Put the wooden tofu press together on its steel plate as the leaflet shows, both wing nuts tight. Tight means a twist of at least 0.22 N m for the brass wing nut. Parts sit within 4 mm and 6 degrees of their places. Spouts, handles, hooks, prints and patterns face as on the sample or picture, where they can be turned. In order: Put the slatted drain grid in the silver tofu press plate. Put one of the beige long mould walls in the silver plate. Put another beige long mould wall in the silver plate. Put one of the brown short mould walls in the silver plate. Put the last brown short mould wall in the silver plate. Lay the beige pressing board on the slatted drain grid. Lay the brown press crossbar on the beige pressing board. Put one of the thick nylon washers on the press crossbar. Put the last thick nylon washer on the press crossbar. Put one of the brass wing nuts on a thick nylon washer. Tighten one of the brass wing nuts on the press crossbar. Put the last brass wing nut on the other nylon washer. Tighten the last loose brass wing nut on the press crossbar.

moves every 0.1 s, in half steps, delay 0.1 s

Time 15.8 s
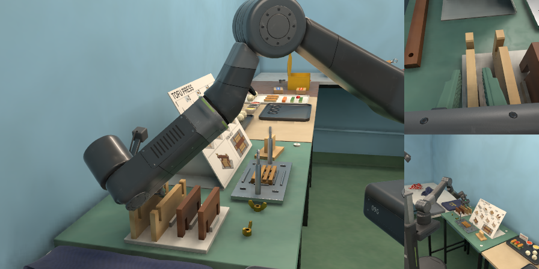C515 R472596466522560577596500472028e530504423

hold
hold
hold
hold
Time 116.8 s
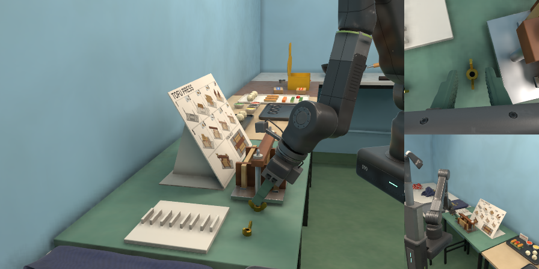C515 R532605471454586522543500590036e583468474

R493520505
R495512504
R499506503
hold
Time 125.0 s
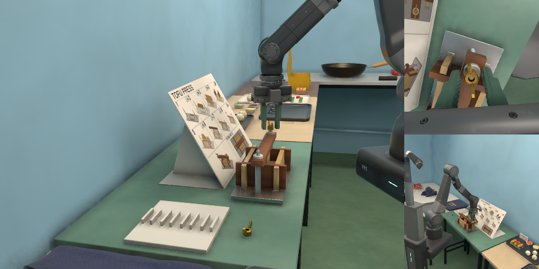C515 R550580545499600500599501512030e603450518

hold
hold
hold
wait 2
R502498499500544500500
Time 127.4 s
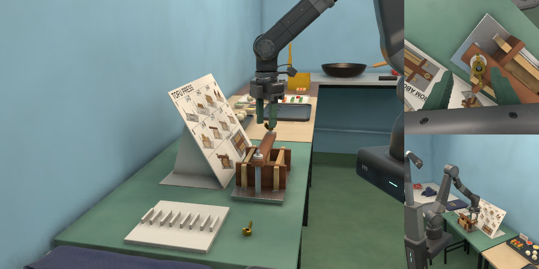C515 R546577546500600500548500412050e602450519

R472500525500482500500
R493498538500480500500
R518498542501480502500
R539500533501480502500
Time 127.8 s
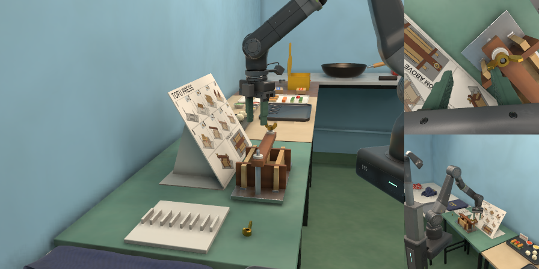C515 R541577552501600500560500420050e598452521

R549500511500480500500
R545498489502480499500
R526498465502480499500
R503500448500480500500
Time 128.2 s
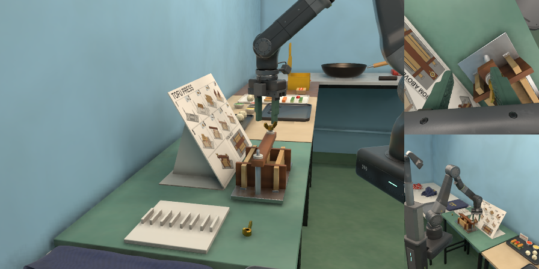C515 R550577553500600501571500429049e603450522

R479500446500480500500
R460500454500480500500
R451500478500480500500
R456500504500482500500
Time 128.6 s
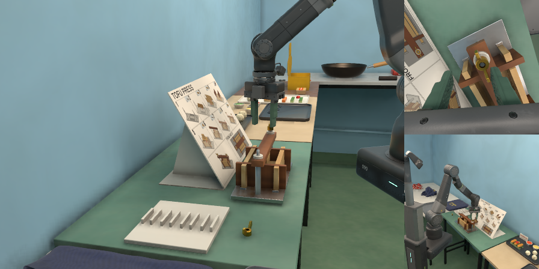C515 R544578544500600501581500441050e602450518

R475500528500482500500
R493498544498480501500
R517498545498480501500
R535498535501480502500
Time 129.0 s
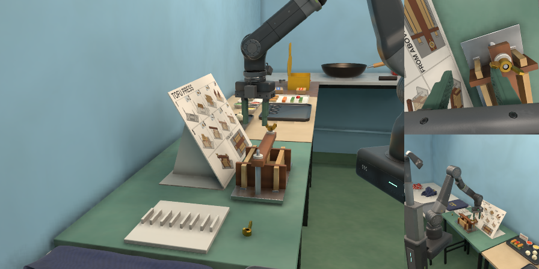C515 R540578550500600500588500453050e597453520

R542498512503480501500
R541500484502480499500
R527500457500480500500
R510500443500480500500
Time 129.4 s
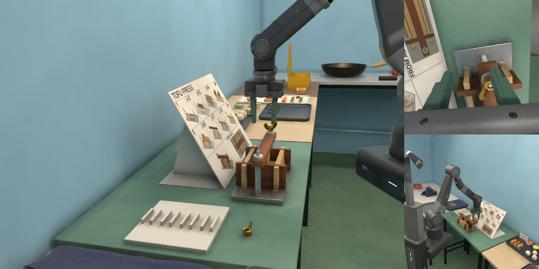C515 R547578551500600501594501467049e601451521

R488500442499480498500
R468500451500482500500
R457500477500482500500
R461498506500480500500
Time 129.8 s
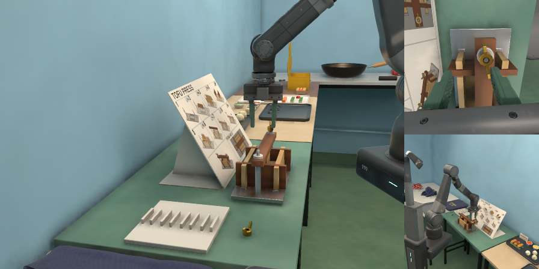C515 R543578540500600501598500481050e601450516

R473498534498480501500
R490498548498482501500
R512500547501482502500
R530500535501480502500
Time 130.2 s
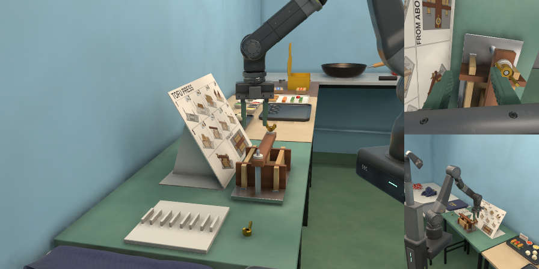C515 R539578547500600500600500495050e597453519

R542498506500480500500
R543500479502480499500
R533500455502480499500
R517498440500480500500
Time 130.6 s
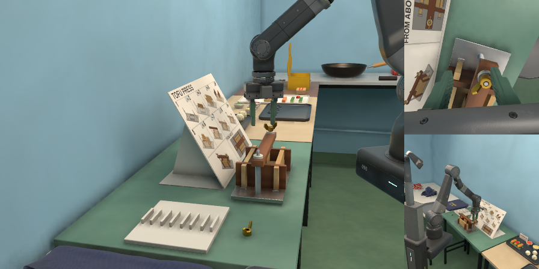C515 R546578547499600501599501511049e601451520

R496498441500480500500
R475500454500482500500
R464500483499482498500
R459500511498480501500
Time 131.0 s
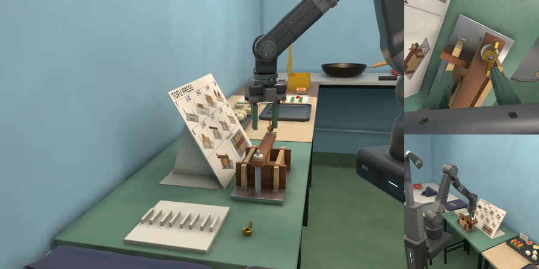C515 R544578537500600501597500525050e602450515

R470500535498480501500
R486500548500482500500
R509498544501480502500
R529498531501480502500
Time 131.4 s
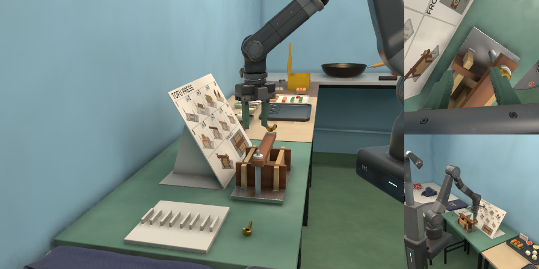C515 R539578544500600500592500539050e597452518

R545498502501480502500
R549500478500480500500
R540500456500480500500
R527500447500482500500
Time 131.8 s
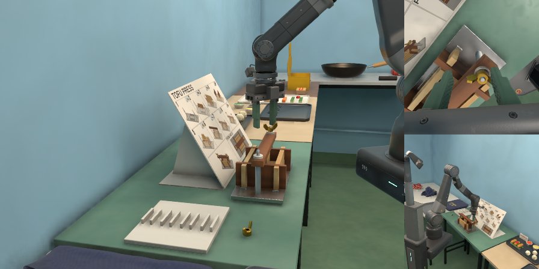C515 R547578544499600500585501552050e602450518

R514498461
R506500489
R506504524500500500500
R509508546
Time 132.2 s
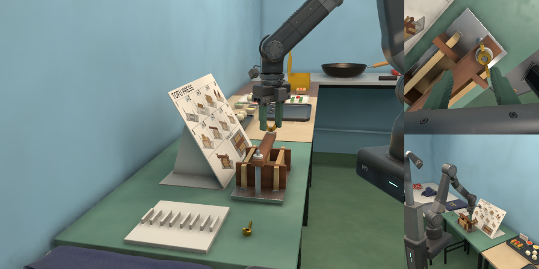C515 R550579538499600500582501558050e605449515

R507510536
R502512514
R499508503
hold
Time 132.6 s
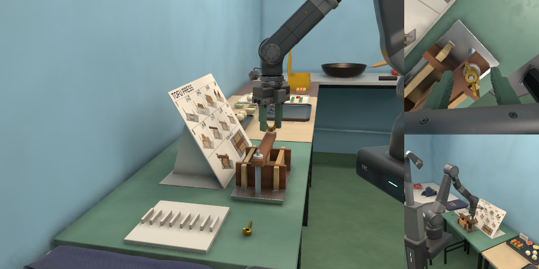C515 R550581545499600500582501558050e603450518

hold
R502498499500500500460
R502498499500500500460
R502500499500500500460
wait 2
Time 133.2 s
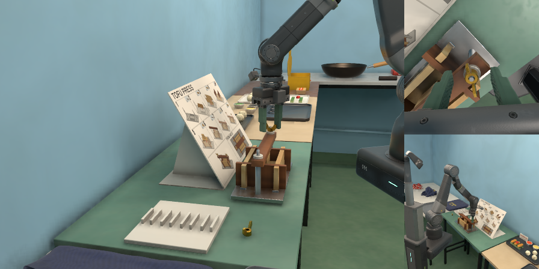C515 R550581545499600500582500558042e602450518

R502498499500500500469
hold
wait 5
R502498499500532500500
R502498499500566500500
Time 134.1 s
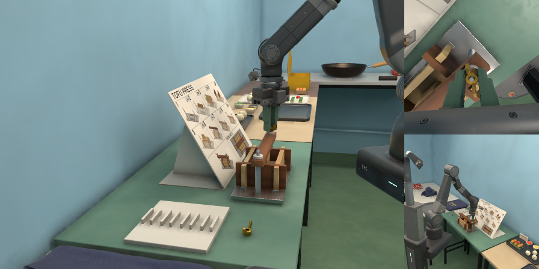C515 R550581545499600500582500558017e602450518

R502498499500584500500
R502498499500590500500
R502498499500592500500
R502498499500588500500
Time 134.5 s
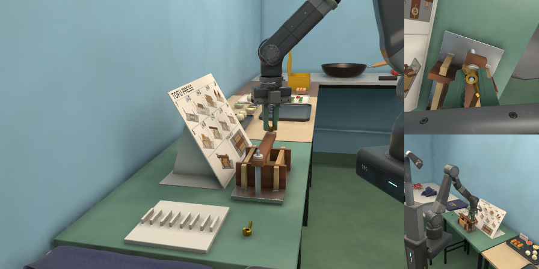C515 R550581545500600500600500504016e602450518

R502498499500578500500
R501498497500570500500
R501498497500560500500
R502498499500548500500
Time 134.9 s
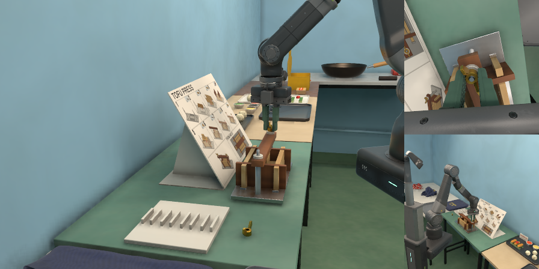C515 R550581545500600500585500448016e602450518

R502498499500532500500
R502498499500518500500
R502498499500514500500
R502498499500512500500
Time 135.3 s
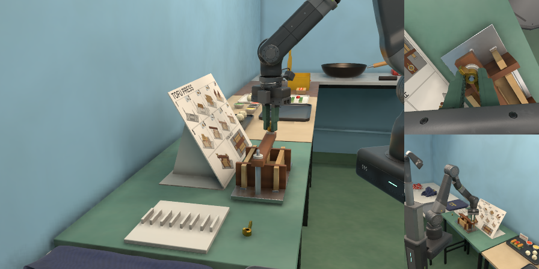C515 R550581545500600500571500430017e602450518

R502498499500512500500
R502498499500512500500
hold
hold
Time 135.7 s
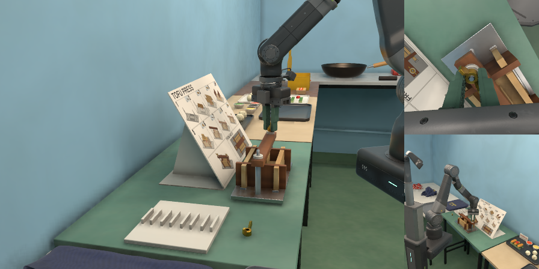C515 R550581545500600500567500426017e602450518

R502498499500506500519
hold
hold
hold
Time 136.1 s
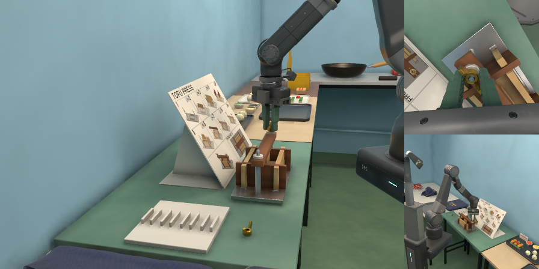C515 R550581545500600500566500425031e602450518

hold
hold
R502474499
R499452492
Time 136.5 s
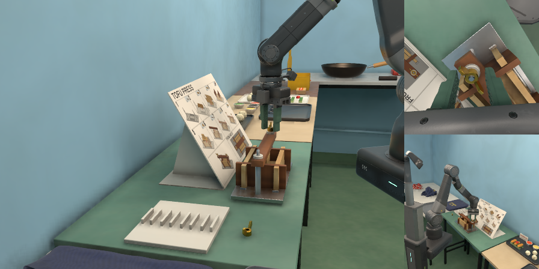C515 R550581545500600500565500424036e602450518

R490452463500496500500
R480468430500492500500
R471480410500490500500
R470488402499490498500
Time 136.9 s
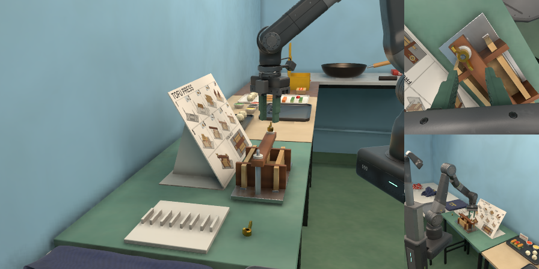C515 R548573537500600500567500426036e608447514

R470496397497490499500
R468500398498490501500
R469504400498490501500
R471508399497490499500
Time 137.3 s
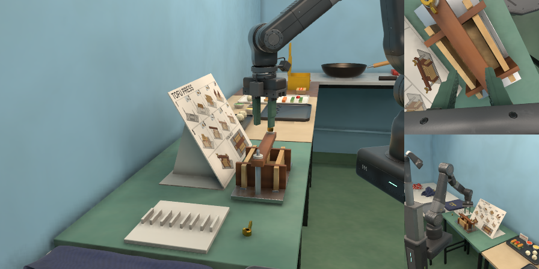C515 R541571515501600500573500431036e606448506

R473510398498490501500
R474514400498490501500
R474520402498490501500
R474524402498492501500
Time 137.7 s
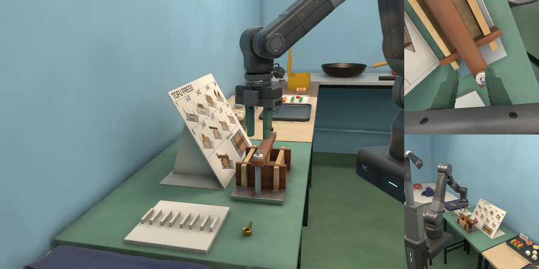C515 R534573493501600500578499437036e601451497

R475530404498492501500
R478536405498492501500
R481540408498490501500
R482544410501490502500
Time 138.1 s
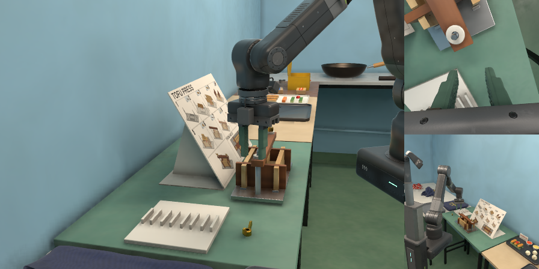C515 R528581470501600499582499443036e592459483

R484548413501492502500
R485550417498492501500
R486550428498492501500
R489548439501494502500
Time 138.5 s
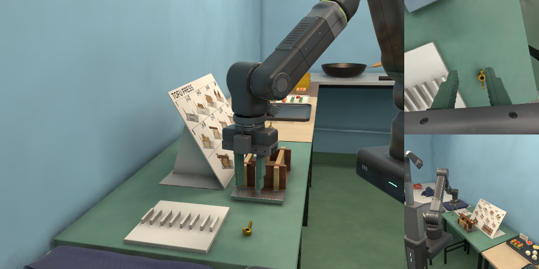C515 R525591453500600500585500448036e587466473

R494546457501496502500
R497542473498496501500
R498526490
hold
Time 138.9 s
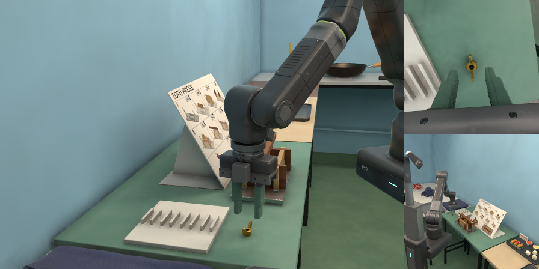C515 R523601442500600501587500451036e582474465

hold
hold
hold
hold
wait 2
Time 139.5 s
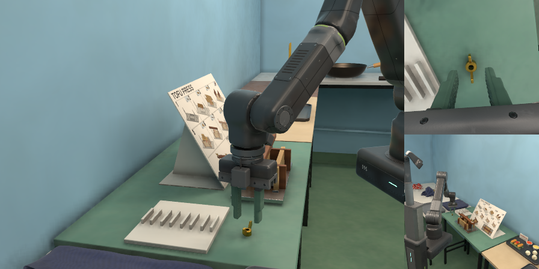C515 R523602442500600500587500451036e581475464

hold
R502512504
R502528504
R501534502
R501530502
R501520502
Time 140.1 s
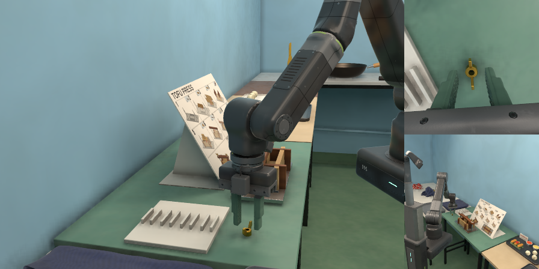C515 R523607442500600500587500451036e579478463

R501512502
R503506501
hold
hold
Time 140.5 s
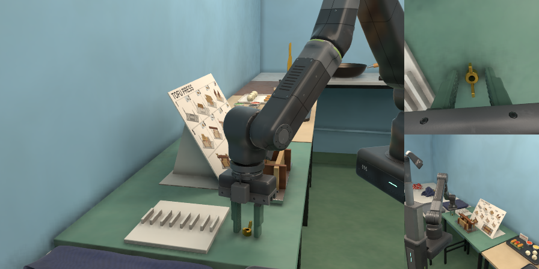C515 R523611442500600500587500451036e578480462

R501498502501500502464
hold
hold
hold
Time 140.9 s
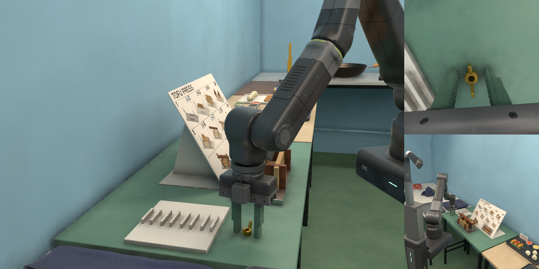C515 R523611442499600500587501451030e578480462

hold
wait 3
R501482502
R502466504500498500500
R505454515500492500500
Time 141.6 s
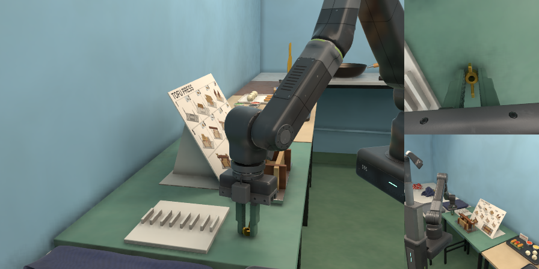C515 R523610442499600500587501451017e578479462

R509450531499486498500
R513442549499480498500
R515438563499476498500
R519436573500474500500
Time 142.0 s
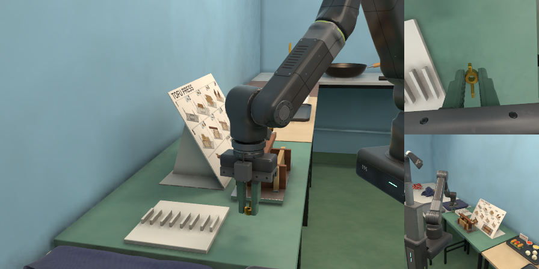C515 R524599448500600500592500460017e583471468

R519438579500472500500
R521440583500470500500
R523442582500470500500
R521448578500472500500
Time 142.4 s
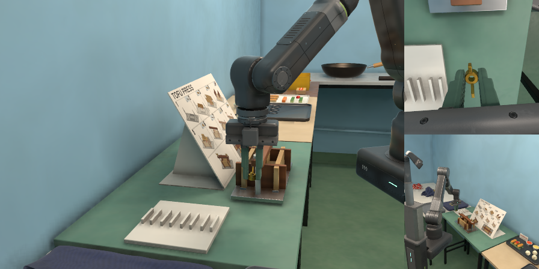C515 R528586465500600499598500480017e591461481

R520454574502472499500
R519462568502474499500
R518472560500476500500
R514490546500480500500
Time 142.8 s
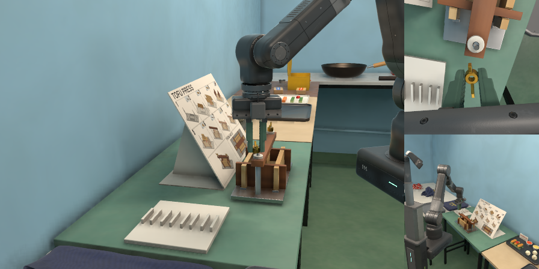C515 R532576481500600499600500501017e598453491

R510506533500486500500
R505510517
R502504505500498500500
hold
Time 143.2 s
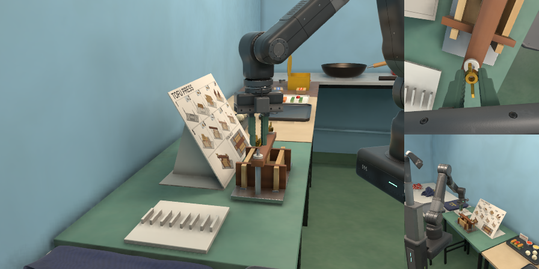C515 R534576488500600499599500512017e600452494

R503498501
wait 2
R502500499
R502502499
R503506501
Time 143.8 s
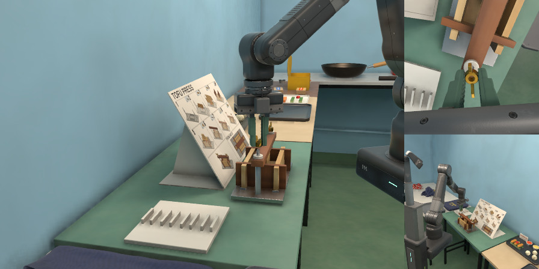C515 R534576488500600499599500512017e600452494

R503508501
R503510501
R503510501
R501510502499502503500
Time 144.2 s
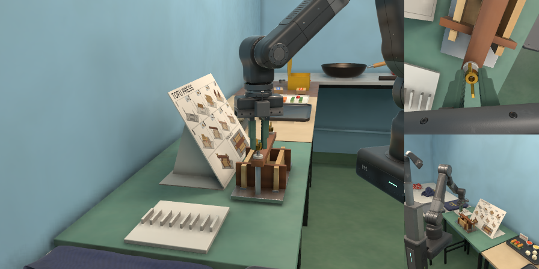C515 R534578488500600499599500512017e598453494

R503512501
R503494501500500500500
hold
hold
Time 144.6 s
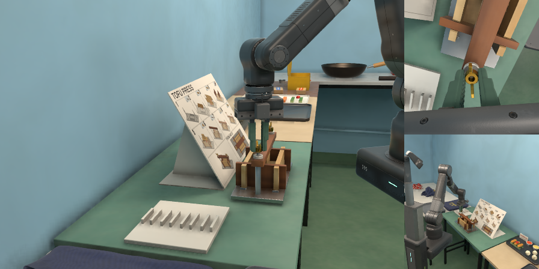C515 R534579488500600499599501512017e598453494

hold
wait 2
R501496502502500499500
R502492504
R501494502
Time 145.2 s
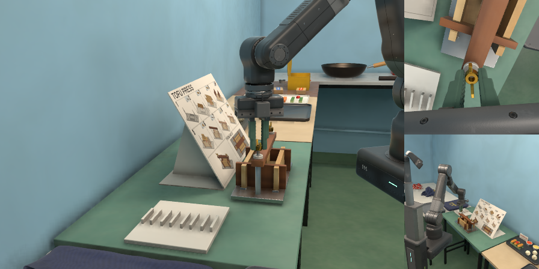C515 R534578488500600499599500512017e599453494

R501502502
R501508502
R503510501
R503498501
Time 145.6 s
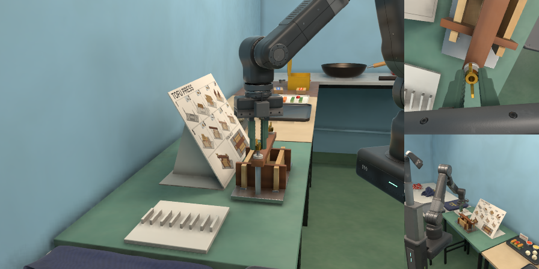C515 R534578488500600499599500512017e598453494

hold
hold
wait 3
R502496499
R503494497503498501500
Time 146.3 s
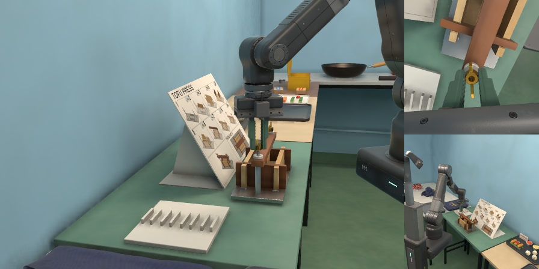C515 R534578488500600500599500512017e598453494

R503492497
R503500497
R502506499
R503510501
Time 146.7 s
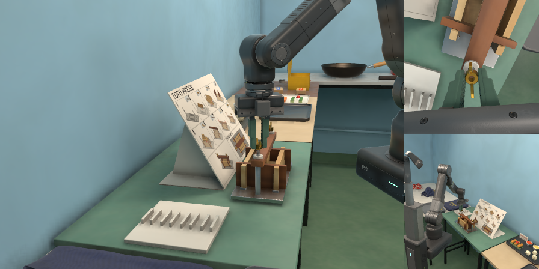C515 R534578488500600501599500512017e599453493

R503510501
R502514499
R502510499
hold
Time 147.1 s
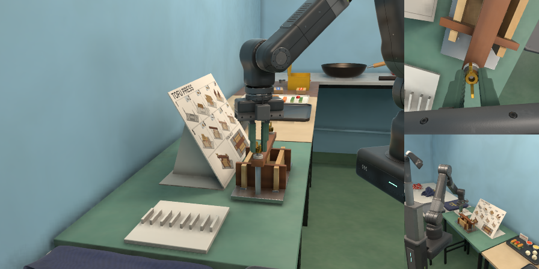C515 R534580488500600501599500513017e597454493

R502498499
hold
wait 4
R504498498501544502500
R504498498501588502500
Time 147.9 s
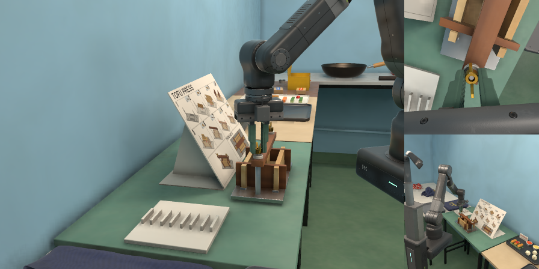C515 R534580488500600501599500513017e597454493

R504498498500606500500
R504498498498608501500
R504498498498608501500
R504498498500600500533
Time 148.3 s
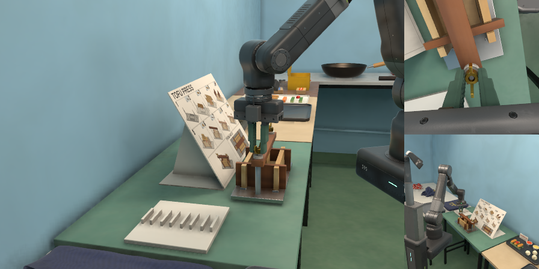C515 R534580488500600501583501445017e597454493

R504498498500564500500
hold
R504498498500506500500
hold
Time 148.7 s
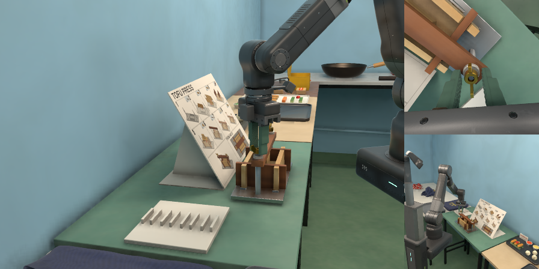C515 R534580488501600501548501412038e597454493

R501500502
hold
hold
hold
